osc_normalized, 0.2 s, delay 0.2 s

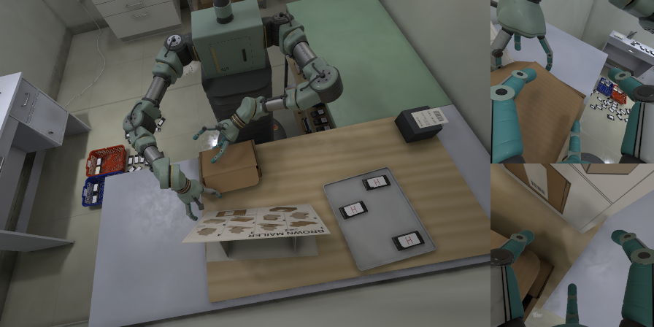R 633 -214 907, 8 14 -99, 7 -99 -14, 130, tips 0 -72 147, 63 37 146, -63 37 146. L 445 -156 984, 38 -84 -39, -51 -54 67, 123, tips 0 68 146, 59 -34 147, -65 -30 146. Base. Camera 924 43 1785, -43 -7 -90, 12 98 -13

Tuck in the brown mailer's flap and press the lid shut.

[-0.049, -0.002, 0.053, -0.008, 0.030, -0.001, -0.84, 0.000, 0.000, 0.000, 0.000, 0.000, 0.000, 0.000, 0.000, 0.000, -0.017, -0.004, 0.006, 0.009, -0.064, -0.005, -0.65, 0.000, 0.000, 0.000, 0.000, 0.000, 0.000, 0.019, -0.014, 0.003, 0.000, 0.000, 0.000]
